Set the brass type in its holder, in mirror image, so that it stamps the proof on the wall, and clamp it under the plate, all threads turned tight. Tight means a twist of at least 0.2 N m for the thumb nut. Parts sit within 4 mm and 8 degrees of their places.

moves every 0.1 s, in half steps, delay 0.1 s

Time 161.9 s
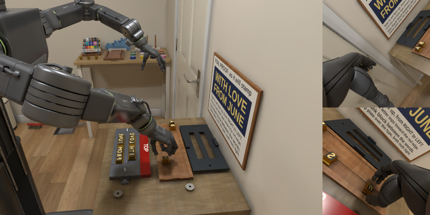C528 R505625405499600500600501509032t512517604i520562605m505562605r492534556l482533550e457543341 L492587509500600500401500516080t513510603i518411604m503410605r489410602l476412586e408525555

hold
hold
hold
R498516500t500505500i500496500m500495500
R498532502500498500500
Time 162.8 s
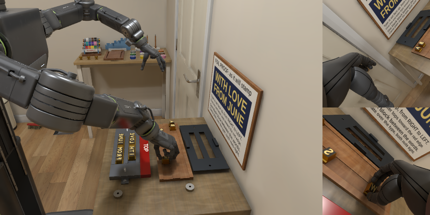C528 R507631405500600500600500510020t512522604i520556605m505555605r492534556l482533550e458546342 L492587509500600500401500516080t513510603i518411604m503410605r489410602l476412586e408525555

Rt500502500i500496500
Rt500499500m500500499
Rt501508498i499497499m500496498r500500499l500500499
Rt502517495i499494498m499492497r500500497l500500498
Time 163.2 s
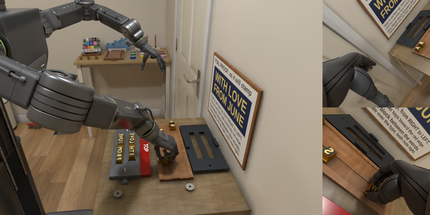C528 R507631405500600500600500510018t512523605i520553605m505553606r492534556l482533550e458547343 L492587509500600500401500516080t513510603i518411604m503410605r489410602l476412586e408525555

Rt502523492i498492497m499490496l501500498
R498498498l501500498
R498492498i499491497m500490496r500500498l501501498
R498484498t502520493r500500498
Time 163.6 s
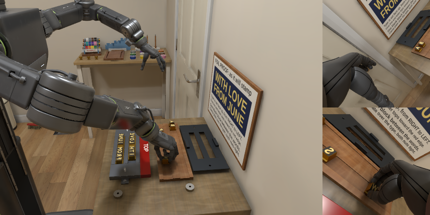C528 R507631405500600500600500510015t513525604i519553605m505552605r492534553l482533548e458547343 L492587509500600500401500516080t513510603i518411604m503410605r489410602l476412586e408525555

R498470500i499490497r500500498l500500498
R494460500
R478456500m499489495r500500498l500500498e496470486
R456462498
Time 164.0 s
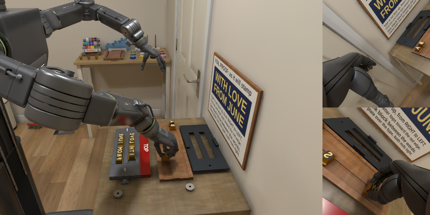C528 R507627405500600500600500510015t513525604i520553605m506552605r492534551l482534546e457545342 L492587509500600500401500516080t513510603i518411604m503410605r489410602l476412586e408525555

R428474498
R404486500r500501498l500501498
R390492500e482506474
R386498502e486510482
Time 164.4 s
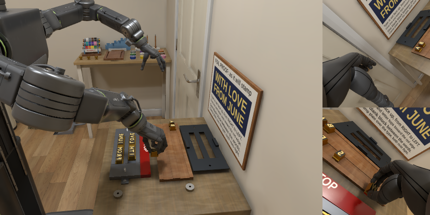C528 R497623405500600500600500510015t513525604i520553605m505552605r492534549l482534544e455543338 L492587509500600500401500516080t513510603i518411604m503410605r489410602l476412586e408525555

R396508502
R414518502t501520493r500501499
R444518500
hold
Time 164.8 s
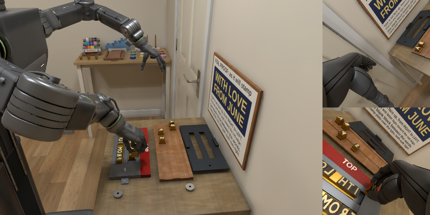C528 R480624405500600500600500510015t512525604i520553605m505552605r492535547l482535543e453545335 L492587509500600500401500516080t513510603i518411604m503410605r489410602l476412586e408525555

hold
hold
hold
hold
R498510500500498498500
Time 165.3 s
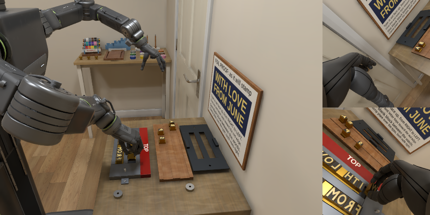C528 R477625405500600500600500510015t512525604i520553605m505552605r492535547l482535543e453547335 L492587509500600500401500516080t513510603i518411604m503410605r489410602l476412586e408525555

R498520500500496498500
R498522502
R498518504
R498516502
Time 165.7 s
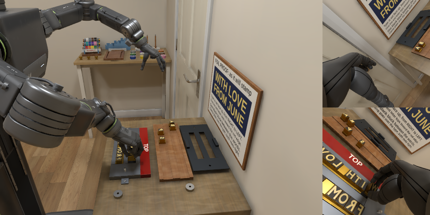C528 R477628405500600500599500511015t512525604i520553605m505552605r492535547l482535543e453548335 L492587509500600500401500516080t513510603i518411604m503410605r489410602l476412586e408525555

R498516502
R498516500
R498516500
hold
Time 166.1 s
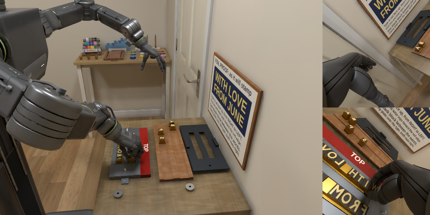C528 R478631406500600500599500511015t512525604i520553605m505552605r492535547l482535543e453550336 L492587509500600500401500516080t513510603i518411604m503410605r489410602l476412586e408525555

R498506498
hold
hold
hold
hold
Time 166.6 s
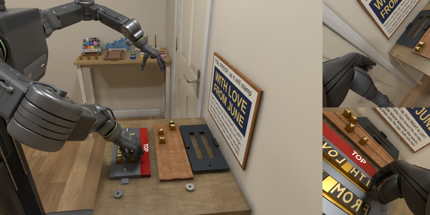C528 R477632406500600500599500512015t512525604i520553605m505552605r492535547l482535543e453551336 L492587509500600500401500516080t513510603i518411604m503410605r489410602l476412586e408525555

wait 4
Li501500500r500507501l500501501
R498500498 Lm501500500r500532497l501517506
Li502500500m502500500r501553476l505544499
Lr502547460l506553476
Lr501524458l504536460
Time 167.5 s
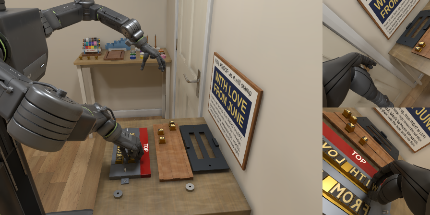C528 R477632406500600500599500512015t512525604i520553605m505552605r492535547l482535543e453551336 L492587509500600500401500516080t513510603i519411604m504410605r490442598l478431592e408525555

Ll501513466
Lr500500493l500499485
Lr501500498l500500496
Rt501510497i500495498m500495498 L502504494r501500498l501500498
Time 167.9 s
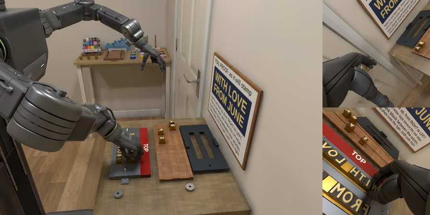C528 R477632406500600500599500512015t512525604i520553605m505552605r492535547l482535543e453551336 L492587509500600500401500516080t513511603i520411604m505410605r491466557l482467552e408525555

Rt499500500i500499500m500499500 L512512484496496498500r500500498
R500498498t500499500i500501500m500501500 L526524472490494498500
R500492498t500499500i499502500m500502500e504490502 L538536460486492498500r500500499
R498482498t500499500i500503500m500502500e504484500 L548546452484490500500
